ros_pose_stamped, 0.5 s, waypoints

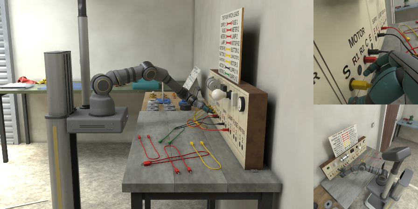R 663 162 79, 85 -4 -53, -5 -100 0, 29, tips 12 10 104, 13 68 105, 5 37 62. Base. Camera 372 -1631 499, -1 98 -21, 100 1 0
pose: {position: {x: 0.6633, y: 0.1621, z: 0.0794}, orientation: {x: 0.874, y: -0.023, z: 0.486, w: 0.012}}
gripper: {position: 0.0291}
thumb: {thumb_x: 0.0123, thumb_y: 0.0105, thumb_z: 0.1038}
index: {index_x: 0.0129, index_y: 0.0678, index_z: 0.1050}
middle: {middle_x: 0.0054, middle_y: 0.0365, middle_z: 0.0623}
base: {forward: 0.0000, left: 0.0000, turn_left: 0.000}

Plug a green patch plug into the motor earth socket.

pose: {position: {x: 0.5452, y: 0.0638, z: 0.1056}, orientation: {x: 0.874, y: -0.031, z: 0.485, w: 0.019}}
gripper: {position: 0.0290}
thumb: {thumb_x: 0.0124, thumb_y: 0.0105, thumb_z: 0.1038}
index: {index_x: 0.0129, index_y: 0.0679, index_z: 0.1050}
middle: {middle_x: 0.0054, middle_y: 0.0365, middle_z: 0.0624}
base: {forward: 0.0000, left: 0.0001, turn_left: 0.000}
